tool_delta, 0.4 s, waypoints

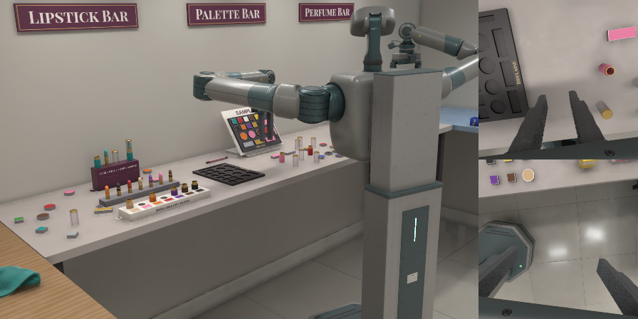R 735 314 2263, 0 100 0, 89 0 45, 128. L 101 484 2137, 0 100 -1, 75 1 66, 36. Base. Camera 622, -1 26 97, 100 3 0

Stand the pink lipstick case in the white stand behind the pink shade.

R500500500500500500500 L515609521499501500500 B500500500
